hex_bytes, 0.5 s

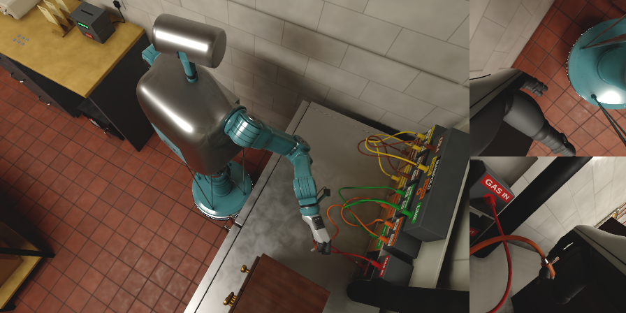R 244 1019 82, 6 86 -50, 25 -50 -83, 4, tips 18 33 107, 18 59 108, 7 46 62. L -290 1625 833, -50 66 -56, -34 -75 -57, 96, tips 15 12 123, 21 -106 124, 4 -106 125. Base. Camera 2282, -4 92 39, 100 5 0

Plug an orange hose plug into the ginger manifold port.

A9C9BD5B646A8C15A4FFF8068107F580D7E87EA800800800800800800800800800000800800800800800800800800800800800800
